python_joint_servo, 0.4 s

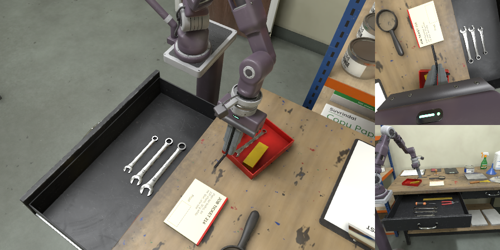R joints -46 29 18 111 -29 41 87, 388 302 251, 19 -1 -98, -6 -100 0, 6. Camera 832 466 972, -49 -33 -80, -56 83 0
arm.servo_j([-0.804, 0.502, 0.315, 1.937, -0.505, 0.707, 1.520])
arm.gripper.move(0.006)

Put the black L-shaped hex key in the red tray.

arm.servo_j([-0.967, 0.507, 0.480, 1.911, -0.562, 0.831, 1.846])
arm.gripper.move(0.000)
